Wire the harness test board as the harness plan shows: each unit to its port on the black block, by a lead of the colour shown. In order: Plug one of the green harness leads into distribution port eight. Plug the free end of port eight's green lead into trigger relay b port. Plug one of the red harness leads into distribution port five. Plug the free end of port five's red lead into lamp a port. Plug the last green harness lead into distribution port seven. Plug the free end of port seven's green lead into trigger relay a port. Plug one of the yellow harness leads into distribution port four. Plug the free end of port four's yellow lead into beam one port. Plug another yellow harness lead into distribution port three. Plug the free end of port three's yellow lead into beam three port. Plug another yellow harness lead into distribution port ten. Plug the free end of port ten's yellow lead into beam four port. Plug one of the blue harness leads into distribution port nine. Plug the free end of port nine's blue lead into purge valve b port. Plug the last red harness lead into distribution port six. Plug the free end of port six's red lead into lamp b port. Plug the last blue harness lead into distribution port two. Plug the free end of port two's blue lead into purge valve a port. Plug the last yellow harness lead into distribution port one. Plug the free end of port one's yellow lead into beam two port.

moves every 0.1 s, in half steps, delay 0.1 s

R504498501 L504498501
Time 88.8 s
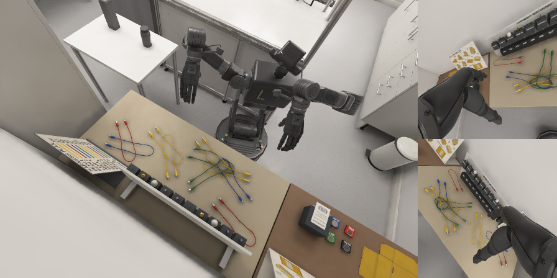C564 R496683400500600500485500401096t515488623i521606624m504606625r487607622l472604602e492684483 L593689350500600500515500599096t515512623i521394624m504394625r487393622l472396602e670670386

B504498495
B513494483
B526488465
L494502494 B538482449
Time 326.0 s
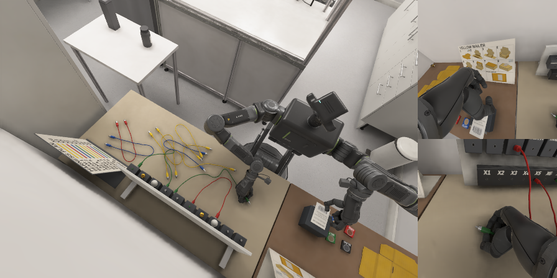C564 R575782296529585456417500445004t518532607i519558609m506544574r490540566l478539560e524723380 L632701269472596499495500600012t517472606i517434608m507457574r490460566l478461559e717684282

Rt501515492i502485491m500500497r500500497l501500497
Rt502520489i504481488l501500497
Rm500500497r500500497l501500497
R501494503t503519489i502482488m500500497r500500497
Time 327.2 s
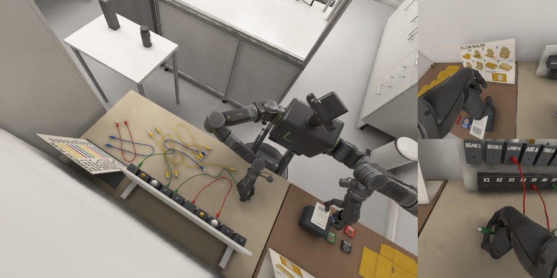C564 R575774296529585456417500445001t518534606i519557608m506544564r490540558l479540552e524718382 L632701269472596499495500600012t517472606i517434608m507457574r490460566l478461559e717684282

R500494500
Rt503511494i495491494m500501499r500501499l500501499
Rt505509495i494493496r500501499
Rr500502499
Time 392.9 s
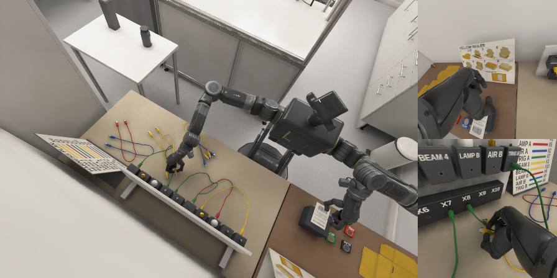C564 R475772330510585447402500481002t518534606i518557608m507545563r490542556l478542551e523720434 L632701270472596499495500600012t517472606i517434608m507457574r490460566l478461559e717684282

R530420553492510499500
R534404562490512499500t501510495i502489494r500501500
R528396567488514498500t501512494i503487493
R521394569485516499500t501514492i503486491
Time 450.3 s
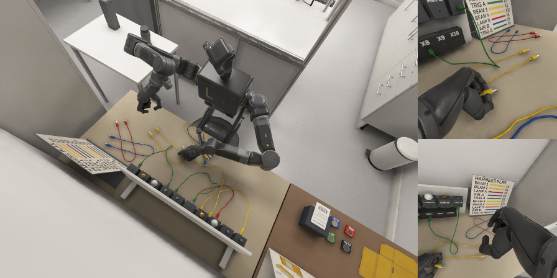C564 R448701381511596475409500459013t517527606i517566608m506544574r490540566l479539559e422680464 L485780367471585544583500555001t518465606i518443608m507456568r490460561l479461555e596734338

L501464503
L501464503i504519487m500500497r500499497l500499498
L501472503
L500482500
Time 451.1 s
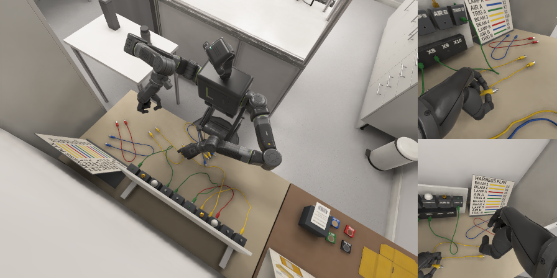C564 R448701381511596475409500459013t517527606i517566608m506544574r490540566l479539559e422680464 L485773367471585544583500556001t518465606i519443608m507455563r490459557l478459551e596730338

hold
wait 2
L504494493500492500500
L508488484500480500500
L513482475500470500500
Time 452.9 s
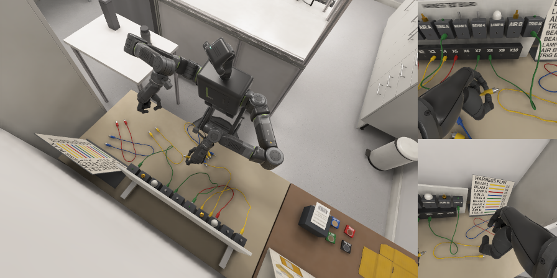C564 R448701381511596475409500459013t517527606i517566608m506544574r490540566l479539559e422680464 L491760346447584512516496599001t518465606i519443608m507455563r490458556l478459551e594725337

L514476467503458499500
L514474467503458499500
L511474468503458499500e468478500
L511474468503458499500e466478501
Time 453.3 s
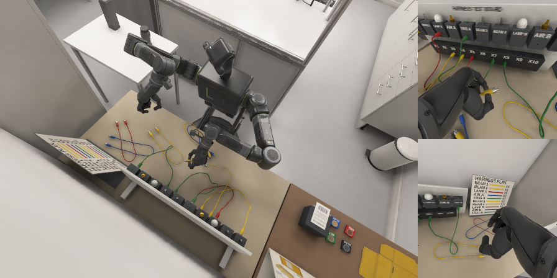C564 R448701381511596475409500459013t517527606i517566608m506544574r490540566l479539559e422680464 L494756339446584499488493599001t518465606i519443608m507455563r490458556l478459551e589722337

L511476468501458498500e466480501
L511476468502458501500e468482502
L512476466502456501500e467470503
L512476466503458499500e473456505
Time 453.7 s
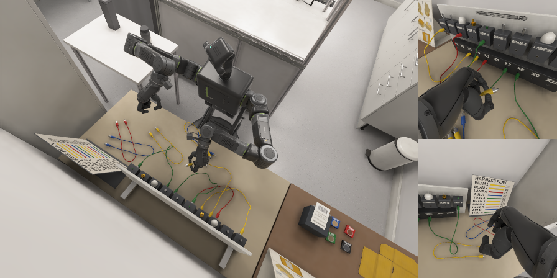C564 R448701381511596475409500459013t517527606i517566608m506544574r490540566l479539559e422680464 L495752332448584486462492592001t518465606i519443608m507455563r490458556l478459551e583718337

L511476468503458499500e470450509
L509476467503458499500e471452509
L509476467503458499500e466454512
L510478465503458499500e468458512
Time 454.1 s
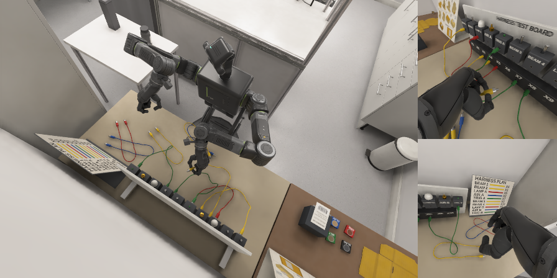C564 R448700381511596475409500459013t517527606i517566608m506544574r490540566l479539559e422680464 L497748325454585473438491578001t518465606i519443608m507455563r490458556l478459551e578709339

L508480465503458499500e468458514
L505488460503460499500e465462515
L497494453501464498500e461468516
L477500437500474500500e455464520
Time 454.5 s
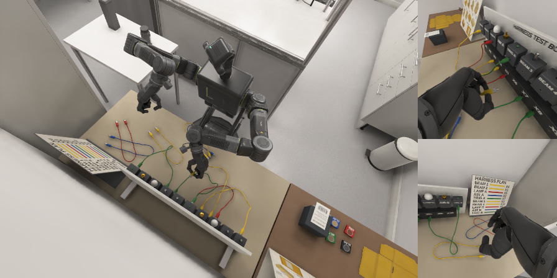C564 R448700381511596475409500459013t517527606i517566608m506544574r490540566l479539559e422680464 L499745318464586464419490558001t518465606i519443608m507455563r490458556l478459551e571701342

L460502425500484500500e443472523
L457500428e449486518
L468498447
L484500471
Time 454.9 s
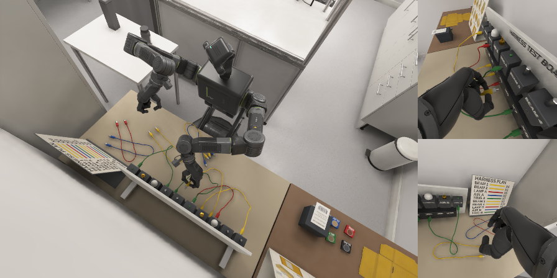C564 R448701381511596475409500459013t517527606i517566608m506544574r490540566l479539559e422680464 L492746304468586460413490549001t518465606i519443608m507455563r490458556l478459551e562698345

L494496487
L501498498499500502500
hold
hold
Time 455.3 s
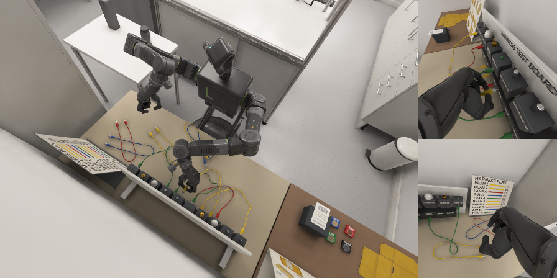C564 R448700381511596475409500459013t517527606i517566608m506544574r490540566l479539559e422680464 L490745301467586460414490549001t518465606i519443608m507455563r490458556l478459551e561699345

hold
L501498496
L498498493
L497498490
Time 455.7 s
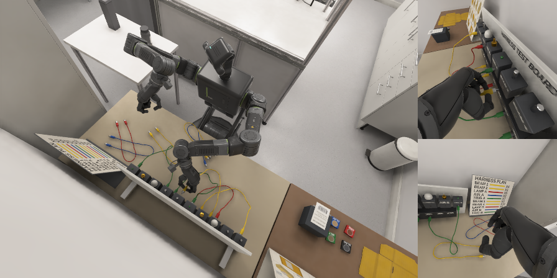C564 R448701381511596475409500459013t517527606i517566608m506544574r490540566l479539559e422680464 L490746301467586460414490549001t518465606i519443608m507455563r490458556l478459551e561699345

L497498490502500501500
L498498489
L497498490
L494498492
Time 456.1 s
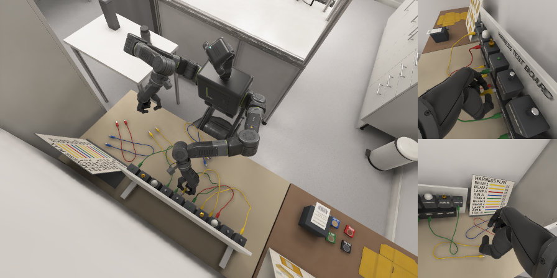C564 R448701381511596475409500459013t517527606i517566608m506544574r490540566l479539559e422680464 L489746299467586461414489549001t518465606i519443608m507455563r490458556l478459551e559700345

L494498492
hold
L498498495
hold
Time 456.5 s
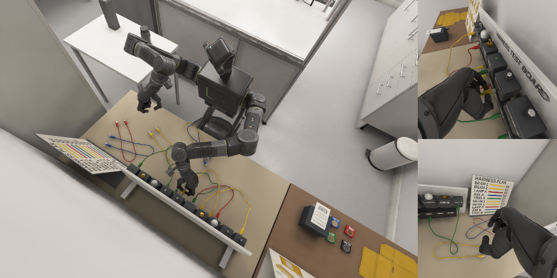C564 R448700381511596475409500459013t517527606i517566608m506544574r490540566l479539559e422680464 L489746298467586461413489549001t517465606i519443608m507455563r490458556l478459551e558700346

hold
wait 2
L496498494
L494498492
L491498489
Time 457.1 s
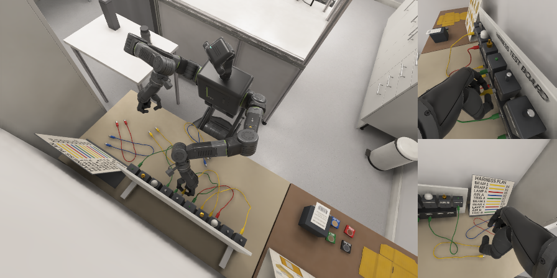C564 R448700381511596475409500459013t517527606i517566608m506544574r490540566l479539559e422680464 L488746297467586461413489549001t517465606i519443608m507455563r490458556l478459551e558700346

L491498489
L490498486
L489500488
hold
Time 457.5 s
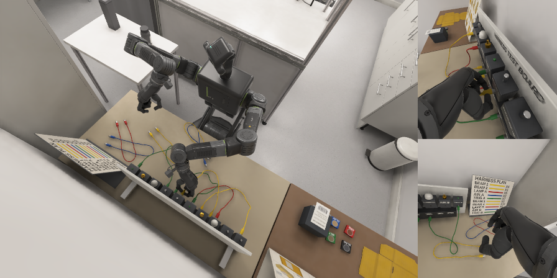C564 R448700381511596475409500459013t517527606i517566608m506544574r490540566l479539559e422680464 L488746296468586461413489549001t516465606i519443608m507455563r490458556l478459551e556701346

hold
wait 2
L496498494t502490495i502511494
L499498497t500501500i500501500
L502498501i500499500
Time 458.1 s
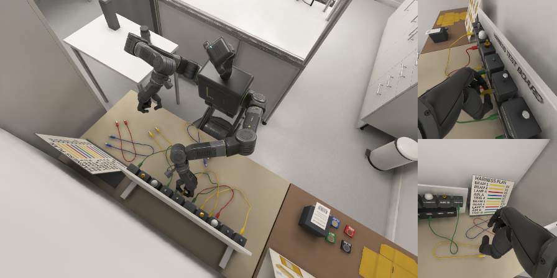C564 R448700381511596475409500459013t517527606i517566608m506544574r490540566l479539559e422680464 L487746296467586461413489549001t516465606i518442608m507455563r490458556l478459551e556701346

L503498503t500502500i500499500
L505498504501500498500t500503501i500499500
L506494508t500504501i500498500
L514478522500498500500t501507500i499492499m500501504r500500503l500500502
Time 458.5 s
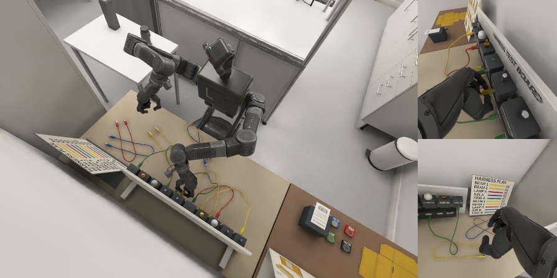C564 R448701381511596475409500459013t517527606i517566608m506544574r490540566l479539559e422680464 L488746296468586461413490549005t515468606i518440609m507455563r490458556l478459551e557700346

L524460540500494500500t501505500i499493499m500502507r500501504l500501503
L542456567498486499500t501502500i499496499m500502507r501503505l501502506e527458507
L551468592499480497500t501499500m500500506r500501506l500501504e523438519
L553496609499472496500t501499500m500499504l500500503e509430530
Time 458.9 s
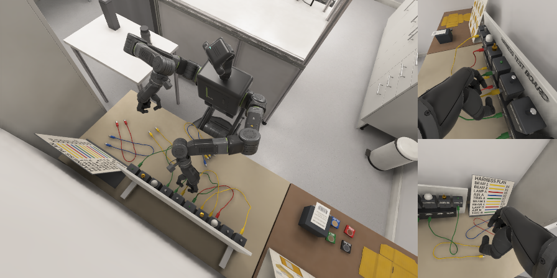C564 R448700381511596475409500459013t517527606i517566608m506544574r490540566l479539559e422680464 L493740305470586459411490544013t516473606i517433608m507458570r490460561l478460555e562693347

L551518617499464496500m499499503r500499503l500500502e487436538
L543538616498458493500r500500502e468456538
L537544612498454493500m500500501l501500501e460478531
L534548609500454494500l501500501e452490528
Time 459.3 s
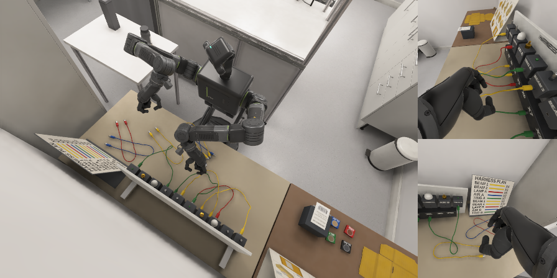C564 R448701381511596475409500459013t517527606i517566608m506544574r490540566l479539559e422680464 L502744326483586452403493523012t517472606i517433608m506457573r490460565l478460558e558683354

L535550607500454494500e450492529
L536552605500454494500e449500527
L535556601500456494500l500501501
L534572586500456494500
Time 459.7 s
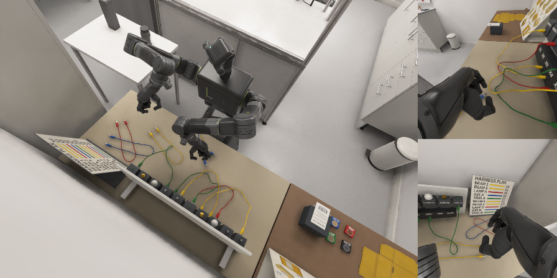C564 R448700381511596475409500459013t517527606i517566608m506544574r490540566l479539559e422680464 L508753346501585448400497494012t517472606i517433608m506457574r490460566l479460559e549683359

L532578562499460496500
L526576528499470496500
L521562501501482498500
L512536489
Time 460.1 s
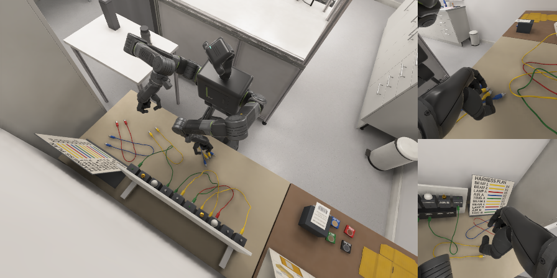C564 R448701381511596475409500459013t517527606i517566608m506544574r490540566l479539559e422680464 L514767356515585449404500471012t517472606i517433608m506457574r490460566l479461560e544691357

L507516492
L503502499
hold
hold
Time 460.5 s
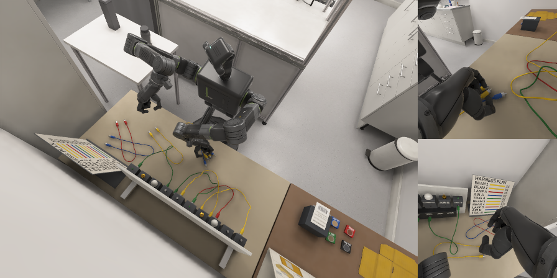C564 R448700381511596475409500459013t517527606i517566608m506544574r490540566l479539559e422680464 L515771354516585450405500469012t517472606i517433608m506457574r490460566l479461560e544692356

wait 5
L504498499
hold
hold
hold
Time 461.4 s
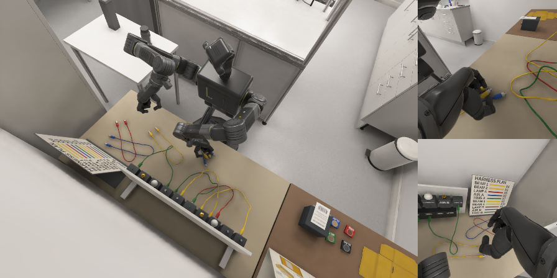C564 R448701381511596475409500459013t517527606i517566608m506544574r490540566l479539559e422680464 L515770354516585450405500470012t517472606i517433608m506457574r490460566l479461560e545692356

L500514494500498500500
L501528485
L501542479500498500500
L501542479499498502500
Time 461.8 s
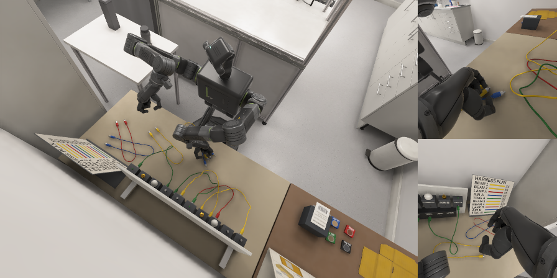C564 R448701381511596475409500459013t517527606i517566608m506544574r490540566l479539559e422680464 L515775352517585450405501469012t517472606i517433608m506457574r490460566l479461560e544695355

L502540488
L501532496
L502520501
Li499498503
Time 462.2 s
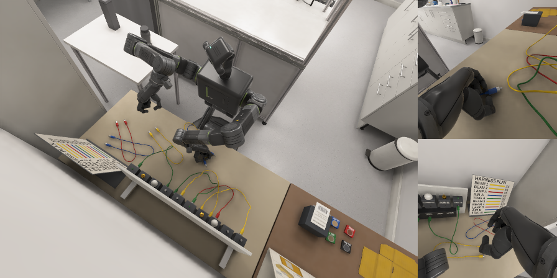C564 R448700381511596475409500459013t517527606i517566608m506544574r490540566l479539559e422680464 L515780350518585450405501468011t517472606i518436605m506457574r490460566l479461560e543699354

hold
L502514501501500503500i498497504
L502514501i498496505
hold
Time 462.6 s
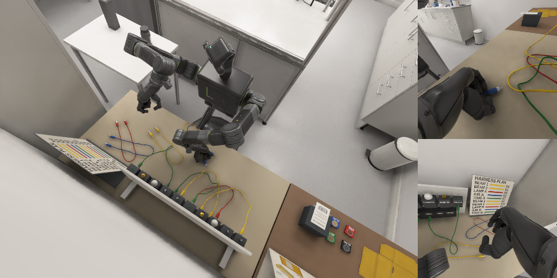C564 R448701381511596475409500459013t517527606i517566608m506544574r490540566l479539559e422680464 L515780350518585450405502468011t517472606i519436605m506457574r490460566l479461560e542699354

Li497495506
Lt500499500i497496505
Lt500495500i499502503
Li500503501
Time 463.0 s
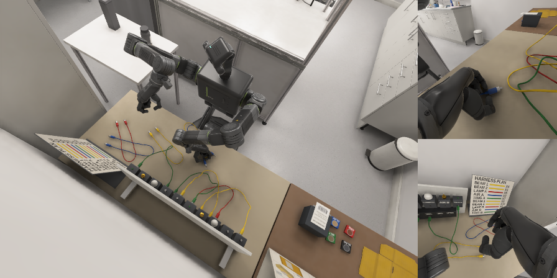C564 R448701381511596475409500459013t517527606i517566608m506544574r490540566l479539559e422680464 L515779350519585451405502468009t517471606i518438607m506457574r490460566l479461560e542699354

Lt500496500i500503501
Lt500497500i499502502
Li499502502
Lt500497500
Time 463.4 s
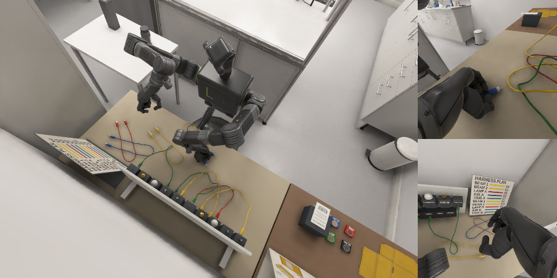C564 R448700381511596475409500459013t517527606i517566608m506544574r490540566l479539559e422680464 L515780350519585450405502468002t517466606i519442606m506457574r490460566l479461560e543699354

Lt500497500i499502502
Lt500497500i499502502
Lt500497500
Lt500497500i500503501
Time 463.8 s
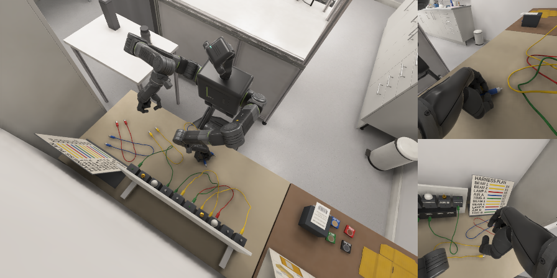C564 R448700381511596475409500459013t517527606i517566608m506544574r490540566l479539559e422680464 L515779350519585450405502468000t517463607i519444607m506457574r490460566l479461560e543699354

Lt500497500i500503501
Lt500496500i500503502
Lt500496500
Li499503501
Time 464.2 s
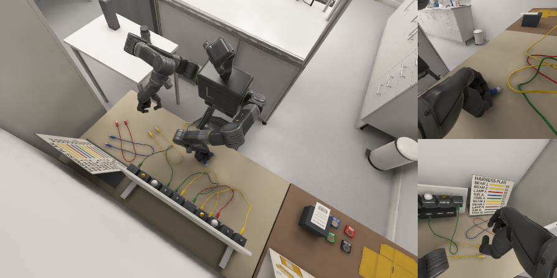C564 R448700381511596475409500459013t517527606i517566608m506544574r490540566l479539559e422680464 L515780350518585450405502468000t517459607i520447607m506457574r490460566l479461560e543699354

Lt500498498i499500500
L499516502502500507500t501495497i500502499m500500498r500500498l500499498
L490512499i500503499m500500497r500500497l501499498
L475504493t501494497i500504499m500500497r500500497l501500497
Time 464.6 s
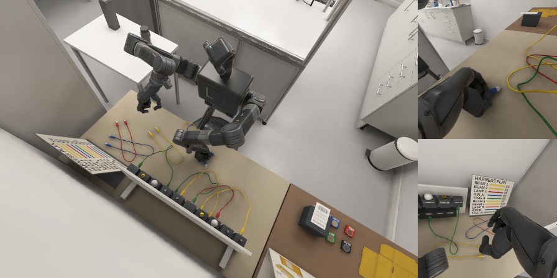C564 R448700381511596475409500459013t517527606i517566608m506544574r490540566l479539559e422680464 L515779350517585451405501468000t517458606i520447606m507457572r490460564l479461558e543699354

L463506490t501494497m500500497r500500497l500500498
L463510491499500504500t501494496i501505498m500500497l500500498e480528504
L475508493t501493496m500500497r500499498l500499498e487526500
Lt501493496i501506497m500500497r500499498e495520496
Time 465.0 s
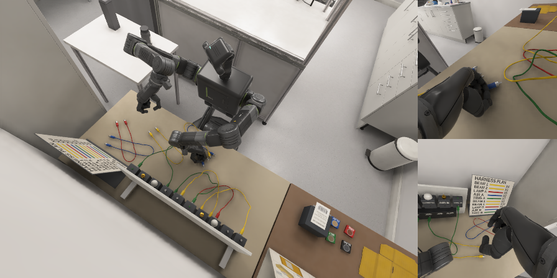C564 R448700381511596475409500459013t517527606i517566608m506544574r490540566l479539559e422680464 L508781348516586451405499468000t517458606i520448607m507456568r490460561l479460555e540703354

Lt502492495i501507496r500499498l500499498
Lt502491495m500499498r500499498l500499498
Li502508496m500499498r500499498
Lt502490494i501508495r500499498
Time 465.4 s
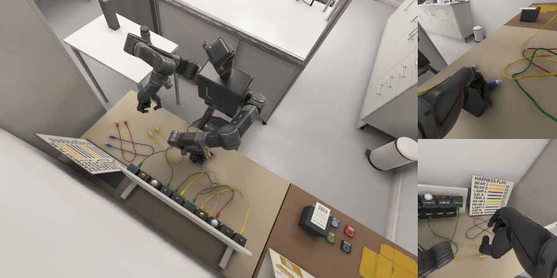C564 R448700381511596475409500459013t517527606i517566608m506544574r490540566l479539559e422680464 L508781348516586451405499468000t518457606i522448607m507456566r490458559l478459553e540704354

Lt501490494i499509495m500500498l500500499
Lt502489493r500499498
Li499509494l500499499
Lt503489493i501510494
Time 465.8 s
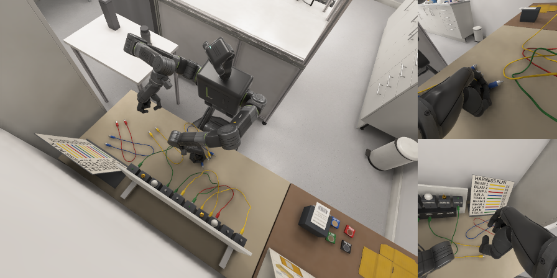C564 R448700381511596475409500459013t517527606i517566608m506544574r490540566l479539559e422680464 L508781348516586451405499468000t516457606i520448607m507456564r490457557l478459552e540704354

Lt502495496i500505496m500500502r500500502l501501501
Lt501506499i498495499m500500506r500503504l501502503
Lt501514502i498487501m500502508r500502505l501502506
Lt501512500i498487501m500500504l500501504
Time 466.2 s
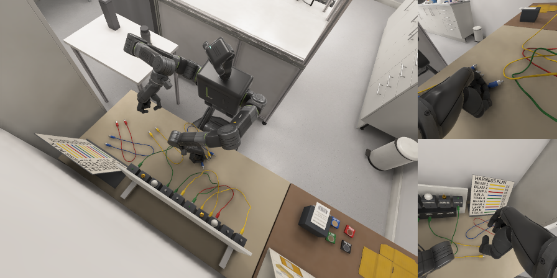C564 R448700381511596475409500459013t517527606i517566608m506544574r490540566l479539559e422680464 L508781348516586451405499468000t517462606i519443607m507456569r490460560l479460555e540704354

Lt500510501i498490501m500500502r500500503
Li499495500m500499504l500500502
Li500497500r500500502
Li500498500r500500502
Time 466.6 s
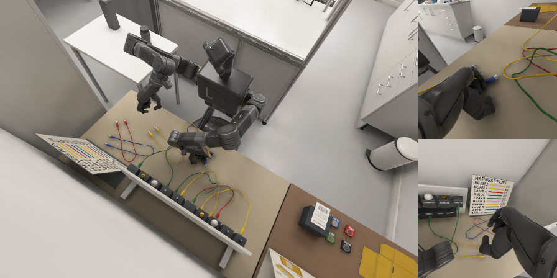C564 R448700381511596475409500459013t517527606i517566608m506544574r490540566l479539559e422680464 L508781348516586451405499468013t517472607i517433608m507456574r490460563l478461558e540704354

Lr500500502l500500501
L503498499r500500502
L504500493
L506502487499500497500i500501501
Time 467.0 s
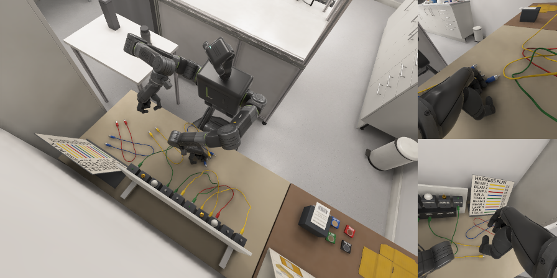C564 R448700381511596475409500459013t517527606i517566608m506544574r490540566l479539559e422680464 L508781347516586451405499468014t517473607i517432608m507456575r490460566l478461559e540704354

L509504486
L507502486
L506502489500502500500i500501500
hold
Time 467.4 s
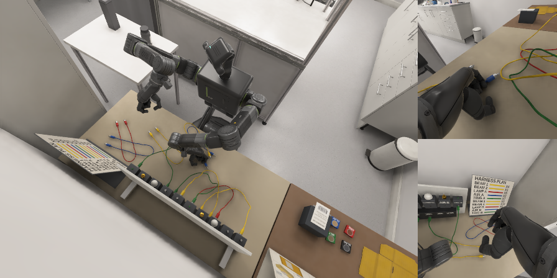C564 R448700381511596475409500459013t517527606i517566608m506544574r490540566l479539559e422680464 L509782345517585450405500468013t517473607i517433608m507456575r490460566l478461559e540705353

hold
Li500501500
hold
hold
